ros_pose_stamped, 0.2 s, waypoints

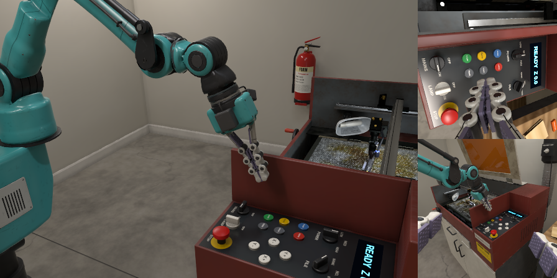R 413 -180 1282, 63 76 -18, 70 -65 -29, 116. L 732 209 1052, 42 6 -91, 90 11 42, 0. Camera 955 -383 1395, -46 80 -39, 88 48 -5
right_pose: {position: {x: 0.4130, y: -0.1798, z: 1.2821}, orientation: {x: -0.736, y: -0.218, z: -0.532, w: 0.357}}
right_gripper: {position: 0.1160}
left_pose: {position: {x: 0.7318, y: 0.2093, z: 1.0521}, orientation: {x: 0.647, y: 0.732, z: 0.163, w: 0.141}}
left_gripper: {position: 0.0000}

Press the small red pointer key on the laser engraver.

right_pose: {position: {x: 0.4130, y: -0.1796, z: 1.2821}, orientation: {x: -0.735, y: -0.218, z: -0.533, w: 0.358}}
left_pose: {position: {x: 0.7870, y: 0.1958, z: 1.0142}, orientation: {x: 0.668, y: 0.711, z: 0.212, w: 0.061}}
left_gripper: {position: 0.0001}
